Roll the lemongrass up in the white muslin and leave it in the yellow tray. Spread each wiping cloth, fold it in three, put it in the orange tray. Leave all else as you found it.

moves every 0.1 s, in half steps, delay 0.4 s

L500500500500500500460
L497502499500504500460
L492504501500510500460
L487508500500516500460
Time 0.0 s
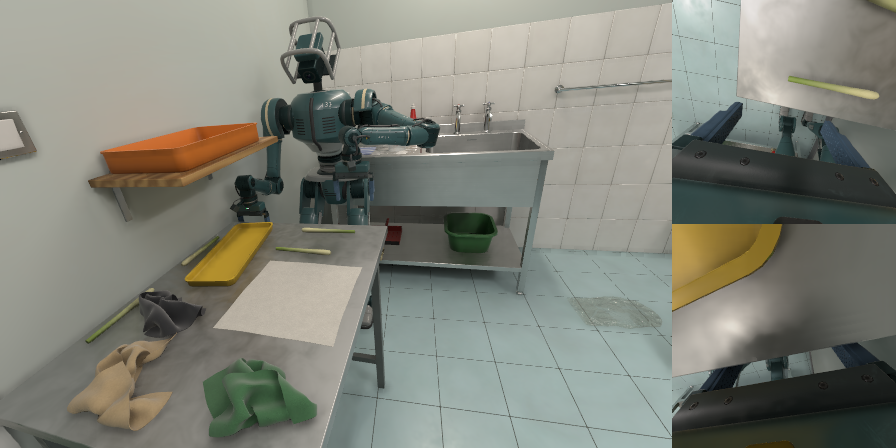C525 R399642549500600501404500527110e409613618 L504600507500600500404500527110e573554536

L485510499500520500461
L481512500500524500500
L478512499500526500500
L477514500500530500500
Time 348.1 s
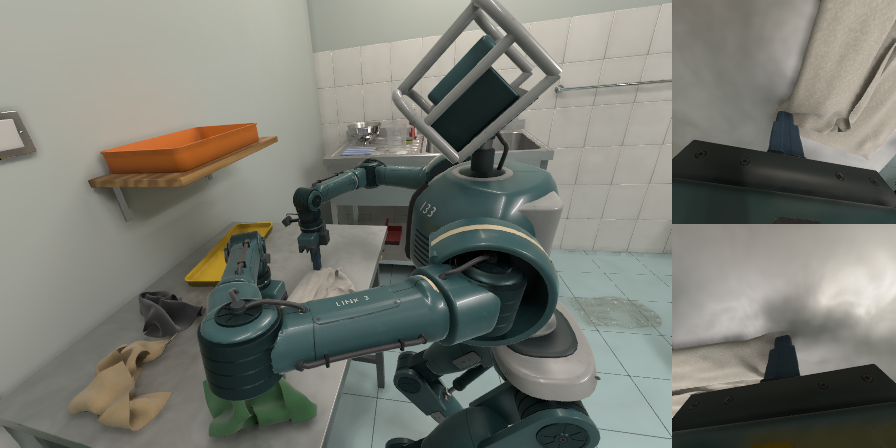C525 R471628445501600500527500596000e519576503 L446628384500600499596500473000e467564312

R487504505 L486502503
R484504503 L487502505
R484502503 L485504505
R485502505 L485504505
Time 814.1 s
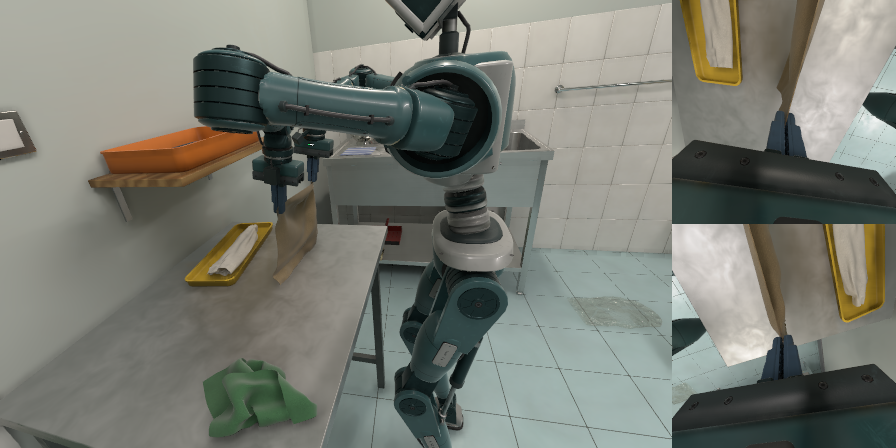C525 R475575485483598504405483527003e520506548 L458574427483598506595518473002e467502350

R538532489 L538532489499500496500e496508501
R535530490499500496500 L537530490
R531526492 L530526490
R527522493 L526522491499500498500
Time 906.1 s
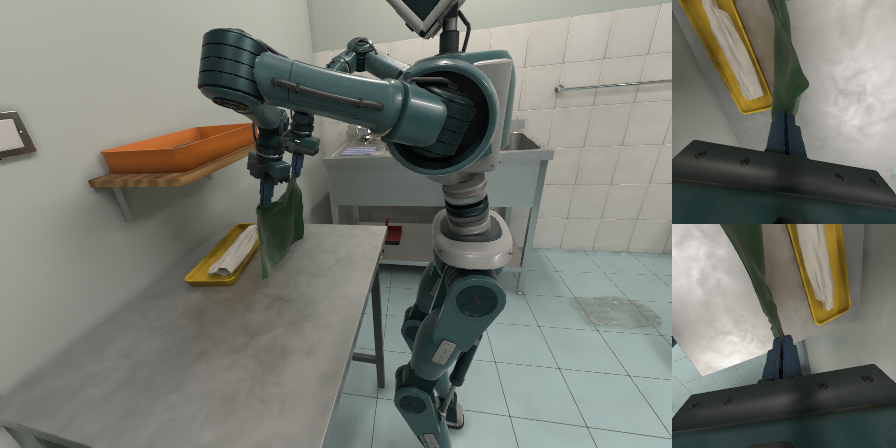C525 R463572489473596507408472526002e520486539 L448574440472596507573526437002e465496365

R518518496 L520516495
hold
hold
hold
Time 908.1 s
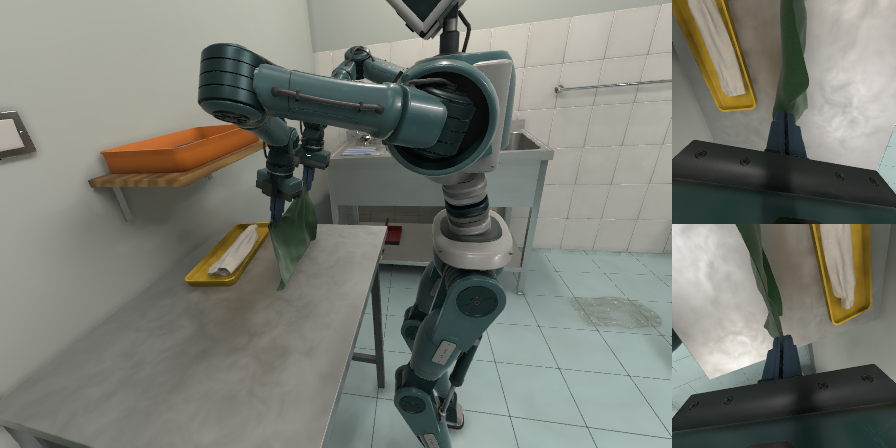C525 R465580488474596507407473526002e517492540 L448583437474596507582526450002e464500364

R473500507 L465500502505492502500
R475500507 L466500501505492502500
R476500504501500502500 L468500500503492501500
R480500505501500504500 L475500500501494502500
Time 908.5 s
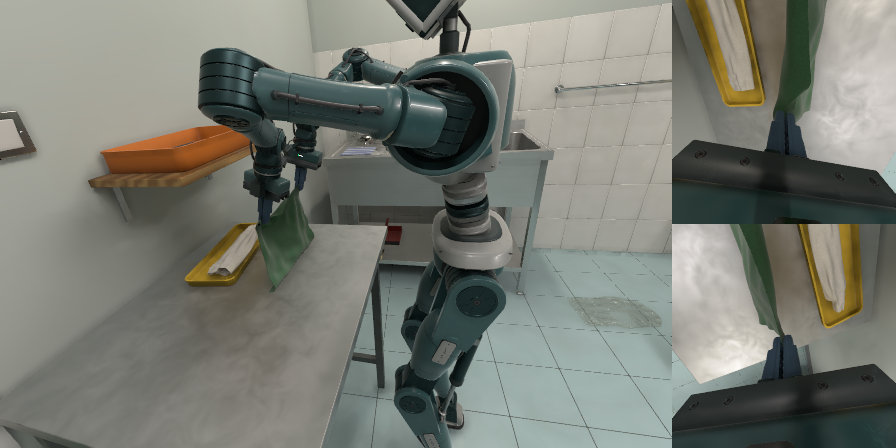C525 R459580489472596508408471526002e515493539 L440582437472596507585528455002e463501363

R487500505 L483500499501496502500
R492500503 L491500499
L496500499500498500500
hold
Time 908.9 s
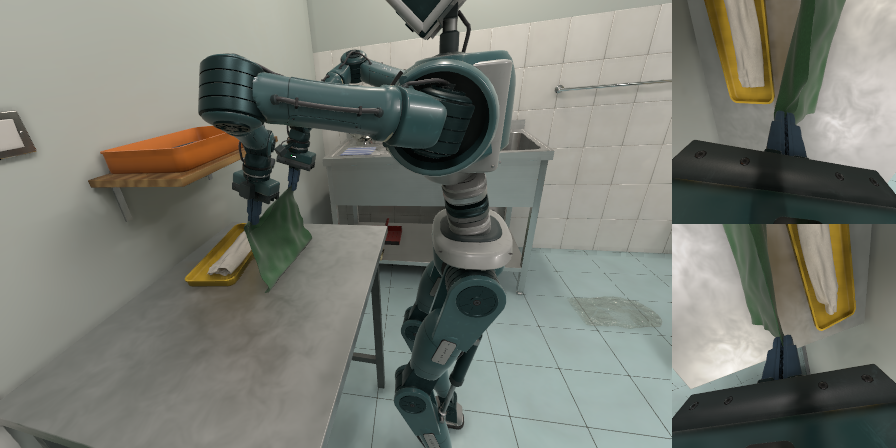C525 R454580490471595509408470525002e514494538 L434582437471595508587530460002e463503364

hold
hold
hold
hold
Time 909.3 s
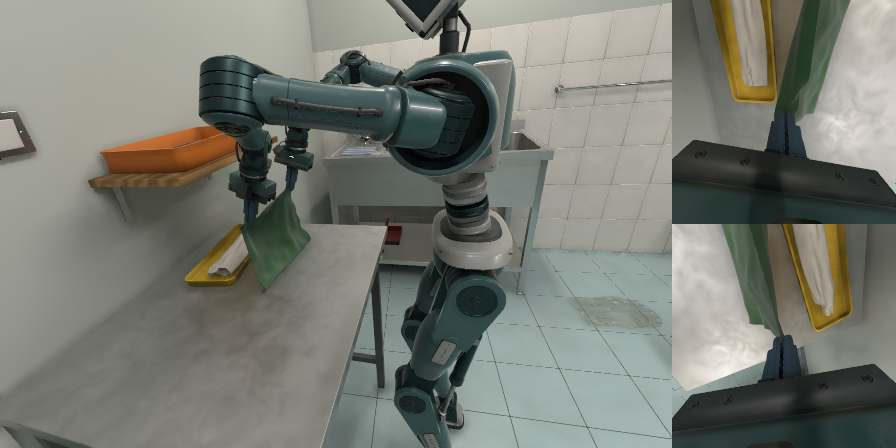C525 R453580491470595509408469525002e513495538 L432582437470595508587530461002e463503364

hold
hold
hold
R496494501501500502500 L498492501501502502500
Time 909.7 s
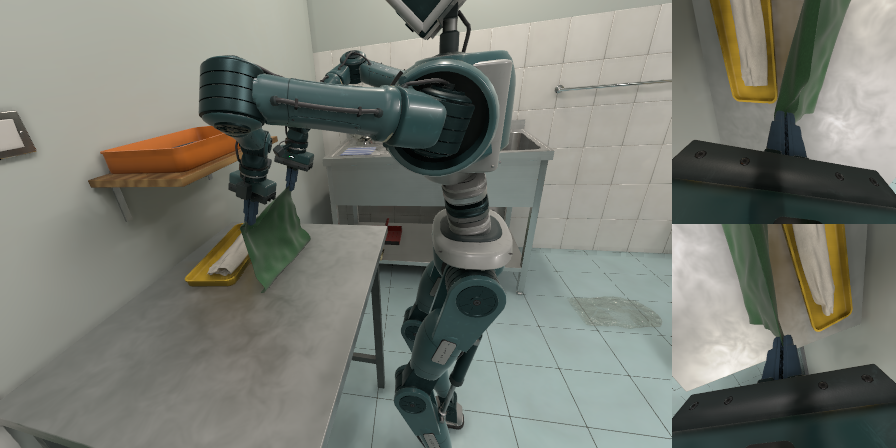C525 R453580491470595509408469525002e513495538 L432582437470595508587530461002e463503364

R494486502501500504500e503488497 L496484501499504504500
R491478503502500506500e506484498 L494476502498506507500
R491474503500500506500e508484499 L495472504499508509500
R487470505501500508500e508486499 L493470504499510509500e506478500
R487468505503500508500 L493470504499510509500
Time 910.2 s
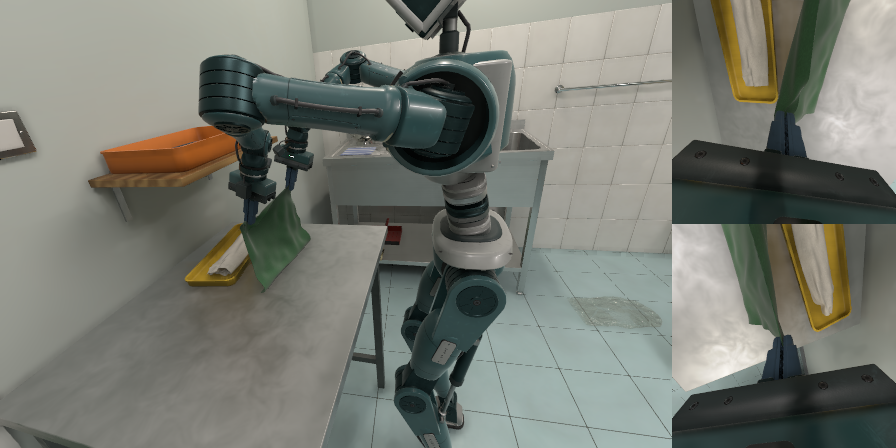C525 R452579491469595509409468525002e514494537 L432581437469595509586532460002e463502363

R486468503503500508500 L492470507499510509500
R484470503503500508500 L491472505499510509500
R483470506503502508500 L491474505497510510500
R482472508503500508500 L493476504497510510500
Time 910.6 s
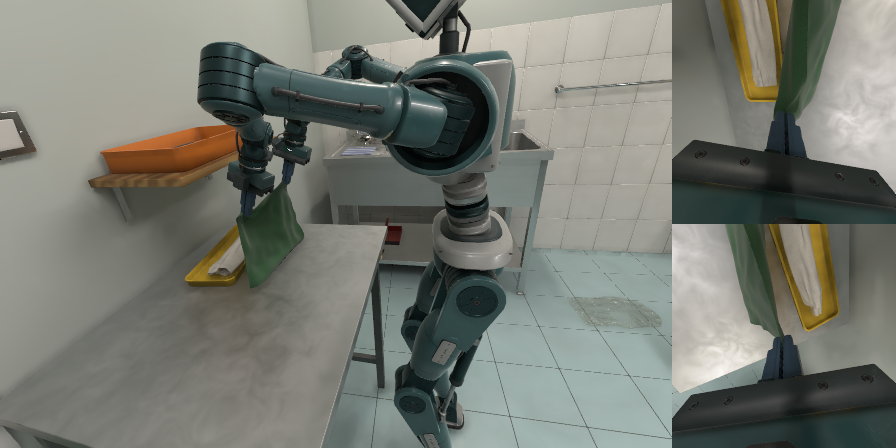C525 R449573492464593510410463525002e515490537 L431575438464593510581537454002e464498363

R480474509503500508500 L493480504499510509500
R482476508501500508500 L493482504498510507500
R485480505503500508500 L493486504498508505500
R489486504502500506500 L494490502498506505500
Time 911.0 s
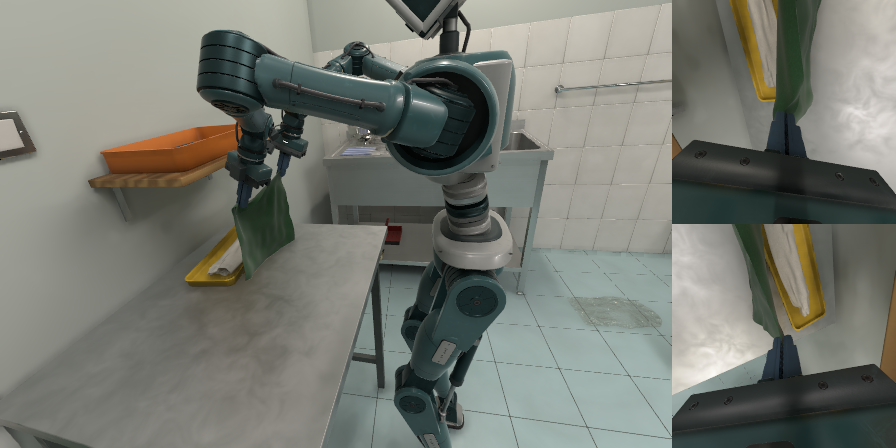C525 R446566493460591512413458524002e517488537 L429569439458590511575541447002e465495363

R492494503 L498496501
hold
hold
hold
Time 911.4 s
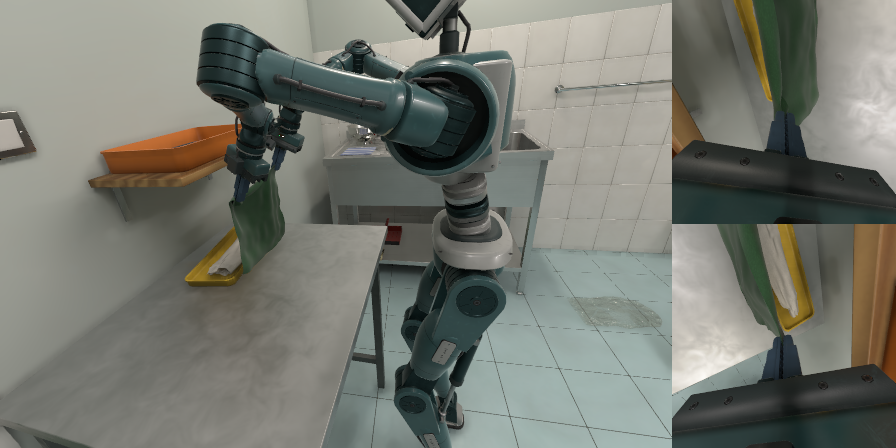C525 R442562494455588513415453524002e517487537 L428566440455589512569543442002e466494363

hold
hold
hold
hold
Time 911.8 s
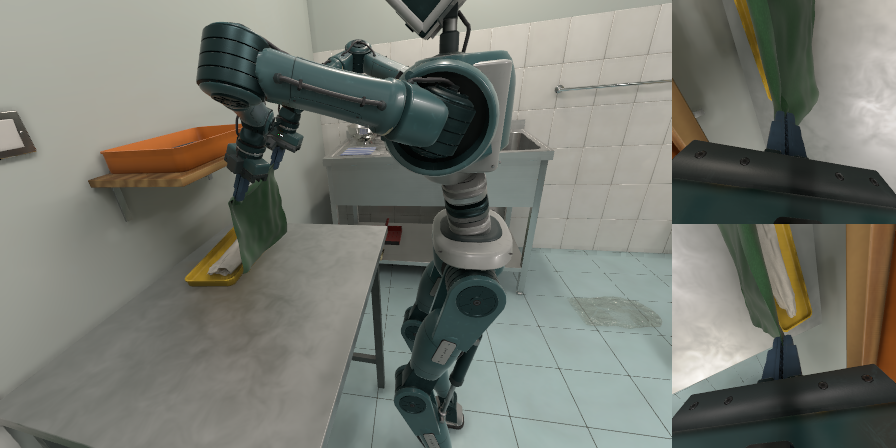C525 R442562494455588513415453524002e517487537 L428566440455588512569543442002e466494363

hold
hold
hold
hold
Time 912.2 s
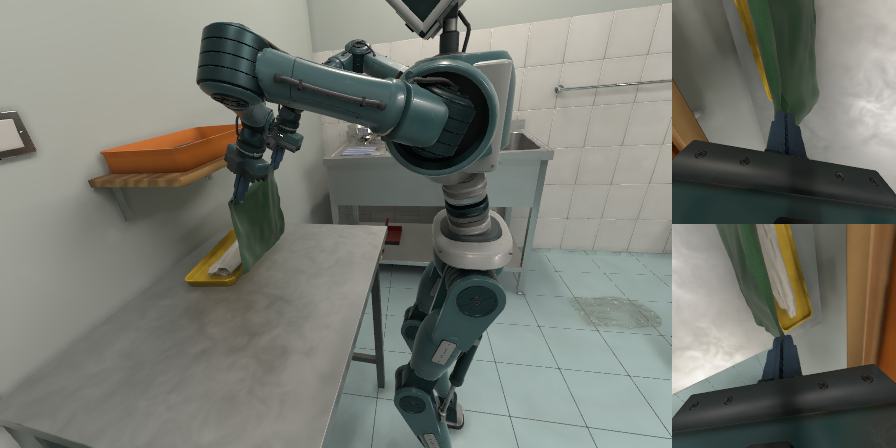C525 R442562494455588513415453524002e517487537 L428566440455588512569543442002e466494363

R502502499 L500502500
R511514496499500498500 L508514499
R523530492499500496500 L520530495499502496500
R538540487497500492500e499504503 L535542490499502492500
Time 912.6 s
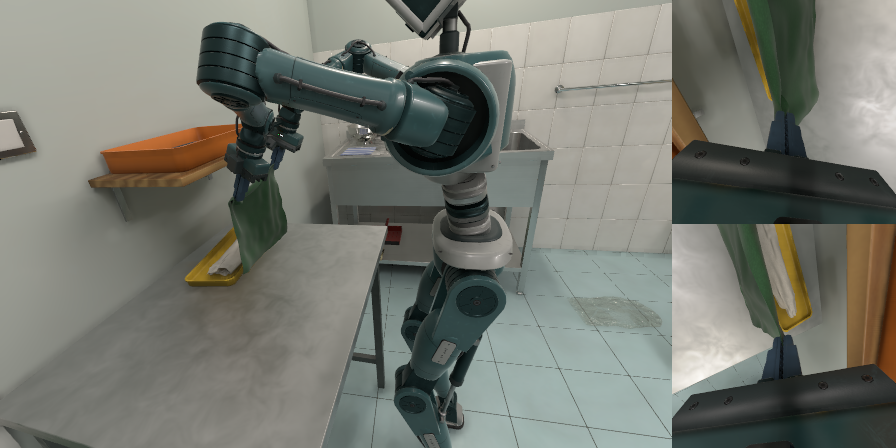C525 R442562494455588513415453524002e517487537 L428566440455588512569543442002e466494363

R552546484497500491500e498506501 L548548486499500490500
R557548482497500491500e499508504 L554548484499498490500
R557548482496500489500 L556548483498496488500
R556552483498500488500 L554550486500492487500e496514499
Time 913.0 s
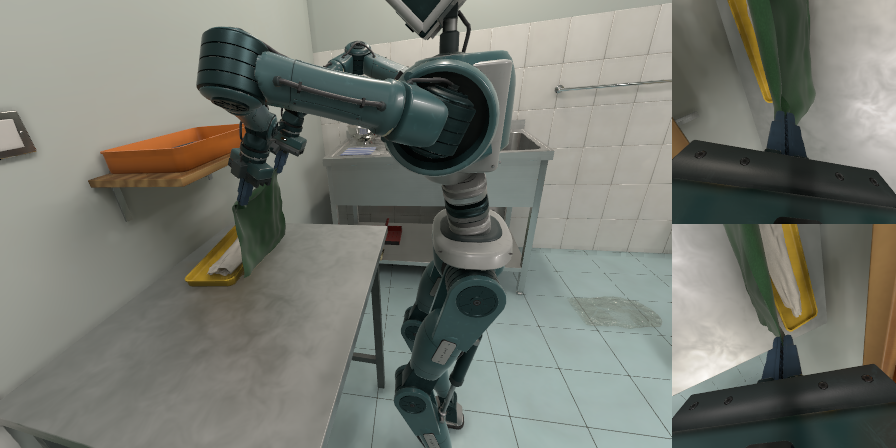C525 R447568493458590512414456524002e517488538 L432571439458590512570541441002e465496362

R552554484499500490500 L550552485501488489500e495516504
R542544488497500492500 L542544488501488491500
R531532492498500494500 L531532492502492493500
R517518494 L515516495501496496500
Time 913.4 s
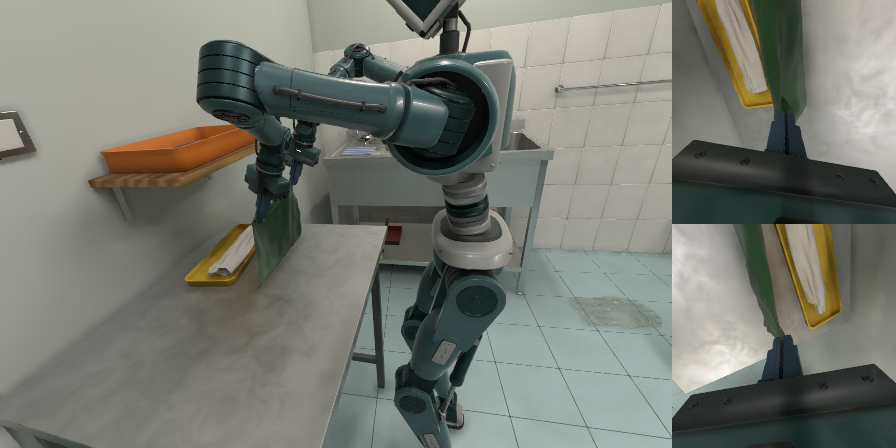C525 R459578489465593510410463525002e516491539 L443582436465593511575535444002e464500361

L506506498
hold
hold
hold
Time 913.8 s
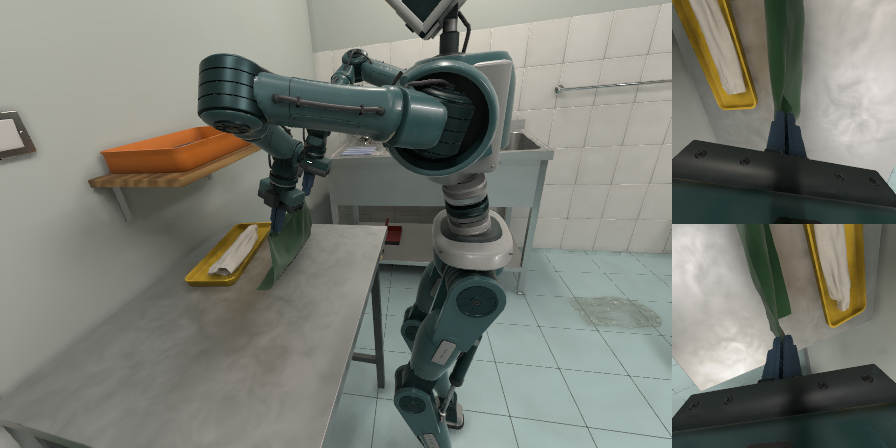C525 R466585487468594509409467526002e515494539 L450589434469594509580532449002e463503361

hold
hold
hold
hold
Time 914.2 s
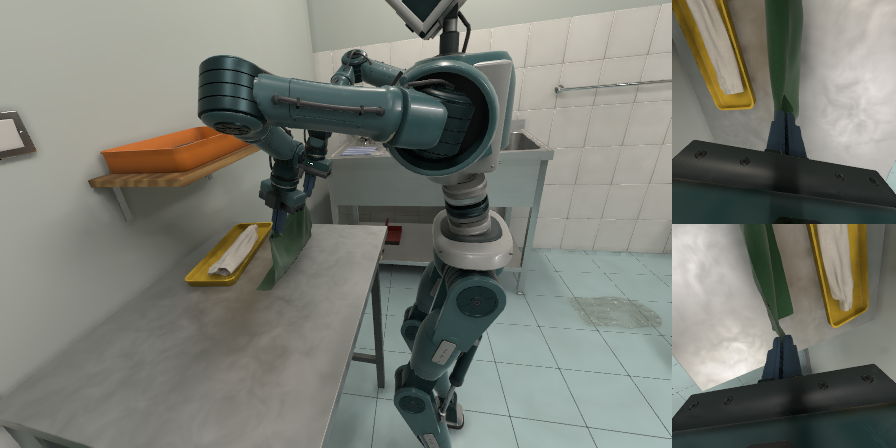C525 R466585487469594509409467526002e515494539 L450589434469595509580531449002e463503362

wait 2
R510508499499500498500 L509508497499498498500
R520518495 L519516494499496496500
R527526493499500496500e496522508 L526524491500494494500
R531530492e496536512 L528528490500492494500
R537536490499500496500e496534512 L535534490499490492500
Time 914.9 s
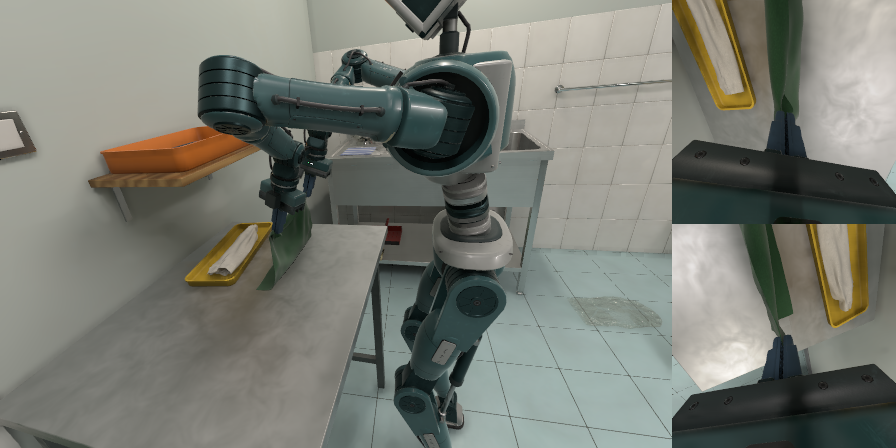C525 R466585487468594509409467526002e515494539 L450589434469595509580531449002e463503362

R540540488499500496500 L540536488499490490500
R544544487498500494500 L546540486501490489500
R546546486 L548542486501488489500
R549548488499498496500 L550544485497488486500
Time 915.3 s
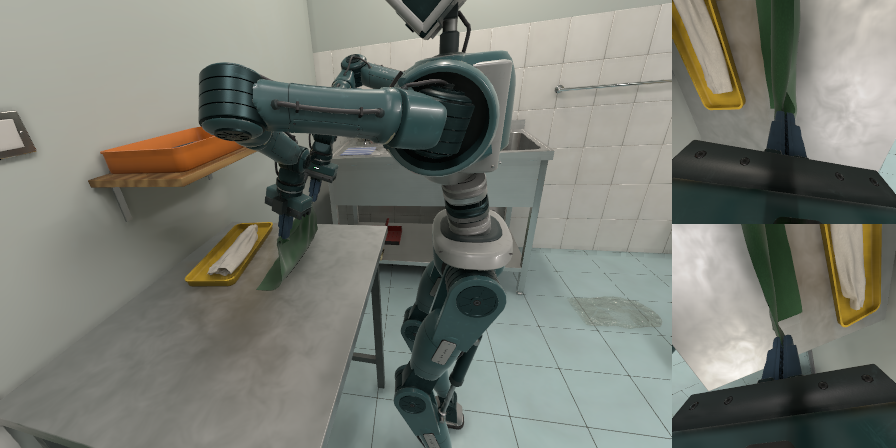C525 R472591485471595508408469526002e514500541 L456594432472596508584528453002e462507362

R549548488e494556506 L550542485497490484500
R547546488501498497500e496564506 L550542485497490484500
R545546489501498497500e493552498 L550540485497490484500e497526510
R542544488 L550538485497490484500
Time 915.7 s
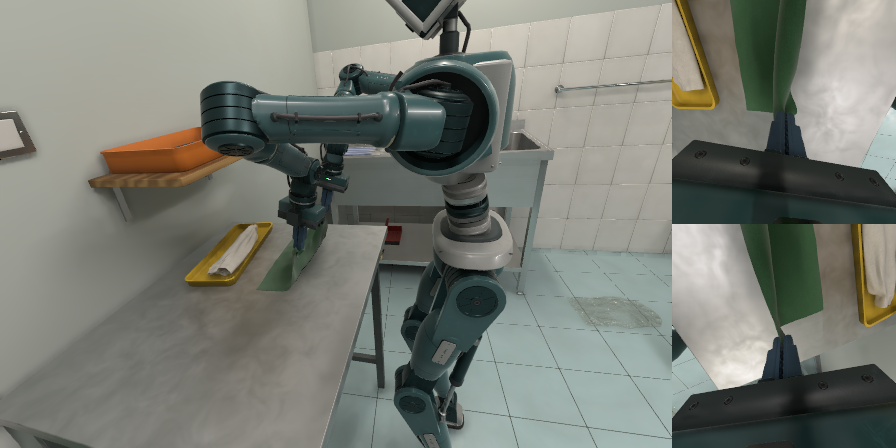C525 R482601483473596507407472526002e511507540 L466603429480598506589521460002e461513363

R540540488499498498500 L546532486497492484500
R538540489e506560504 L544532487497492484500
R533536493e508556504 L538528489495492485500
R532532493500498500500e506548500 L535526490495492485500
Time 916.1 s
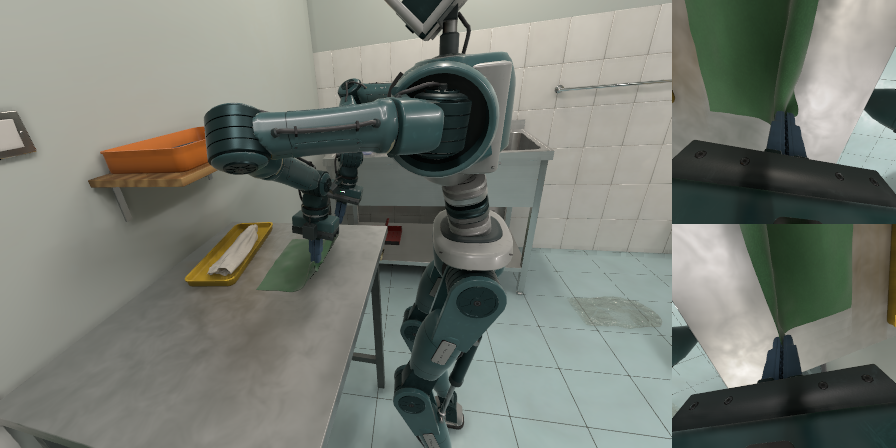C525 R492610480475597507407474524002e510519540 L477612426491600502594509467002e461519364

R525526493e509542501 L529522492497494484500
R521524495e512540504 L521520493498496488500
R516520497e509530501 L511518496497496492500
R512516498e506524498 L504518499498498494500
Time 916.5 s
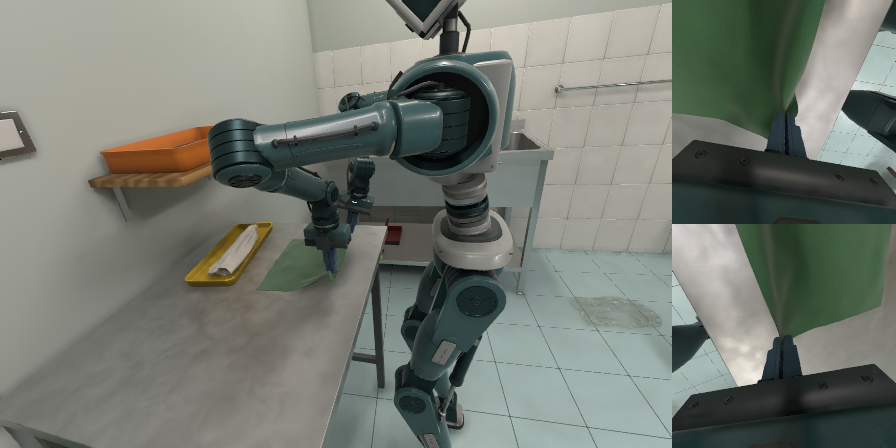C525 R500618478475597507406474524002e511529541 L486618424502600499596498472002e461524365

R506512498e503516497 L498514501499500496500
R504510499 L496512501499500496500
R504508499 L494510502499498496500
R502506499 L494508502
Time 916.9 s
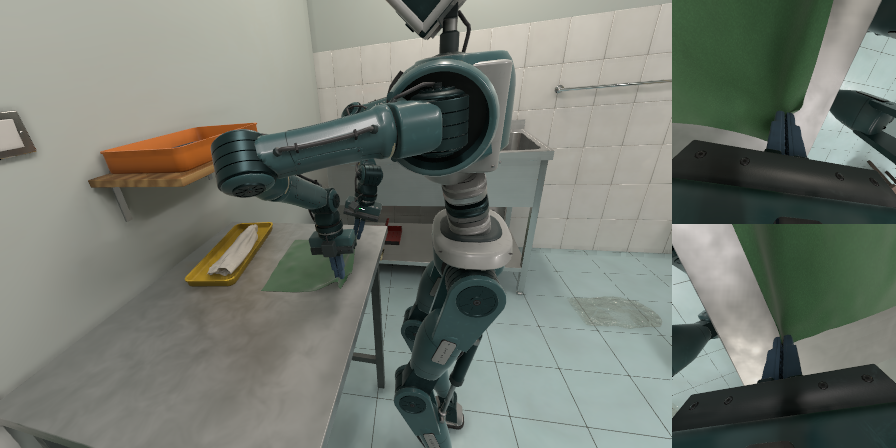C525 R504623477475597506406474523002e512536541 L490623423510599497596490476002e461528365

R500504500 L494506502
hold
R502502499
hold
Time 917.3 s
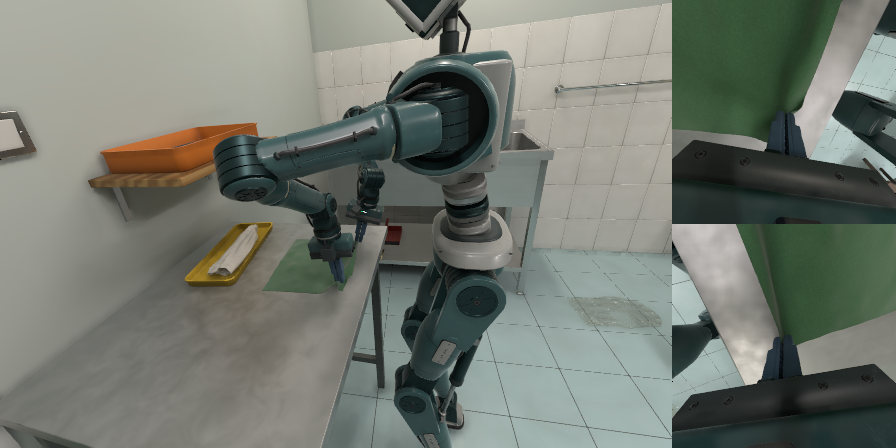C525 R505625477475597506406474523002e513538541 L489625423513599496596487476002e461529366

hold
L500500500499500498500
hold
R500500500502500499540 L500500500500500500538
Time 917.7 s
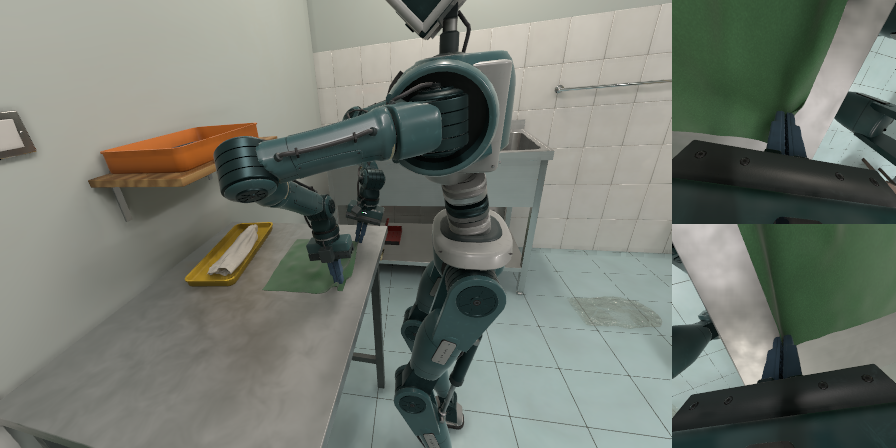C525 R505626477475597506406474523002e513539541 L488626423513599496596487476002e461529366

R504500499502500499540 L504500499
R506500498499500498537 L506500498
R509500497 L508500497
R511500496501500497500 L509498497
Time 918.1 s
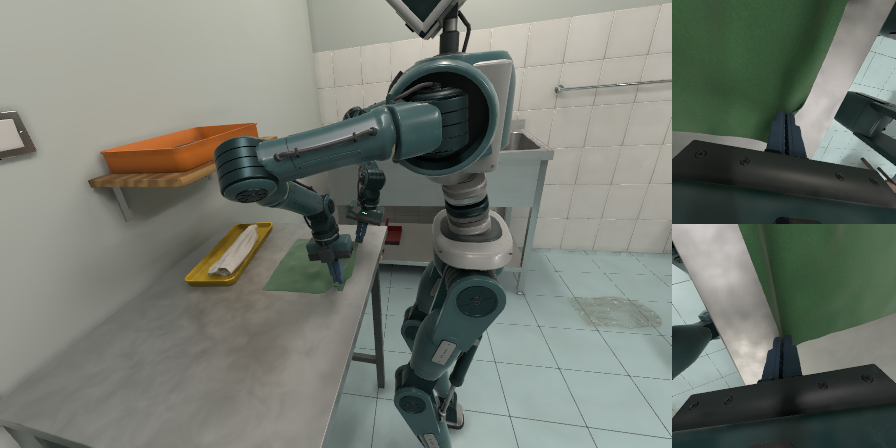C525 R505626477475597506406474523004e513539540 L488626423513599496596486476002e461529366

R513500495501500496500 L511498496
R513498495499500496500 L511500496
R516496497498500494500 L509500497501500502500
R516494497497500492500 L509496495501500504500
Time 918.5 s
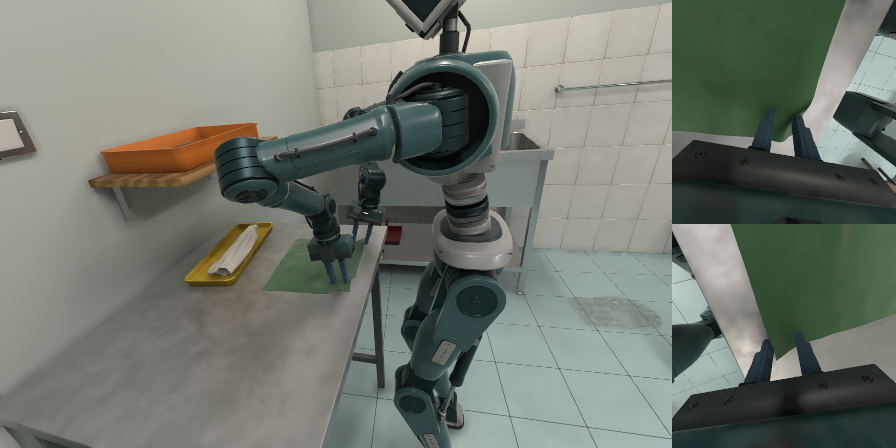C525 R507626476476597507406475523040e512539540 L489626423513599496596486476034e461529366

R511492496497500491500 L509492495502500506500
R509488497497500491500 L505488496503500508500
R506484498497500491500 L505484496501500508500
R500480500496500489500 L503480497500500506500
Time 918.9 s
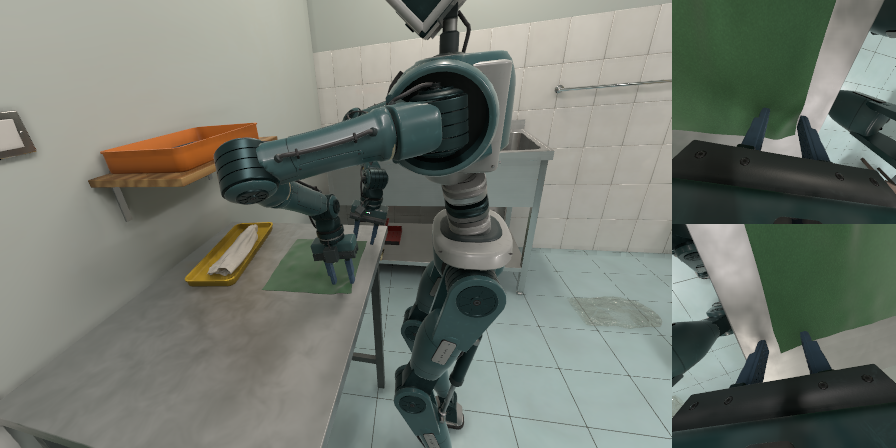C525 R510625475480598506405479523046e513539540 L492625422512599497596487476040e461530365

R494478502497500486500 L499478498502500506500
R492478501497500486500 L497476499503500508500
R489480499495500487500 L497478499503500508500
R488484502496500489500 L497480499502500506500
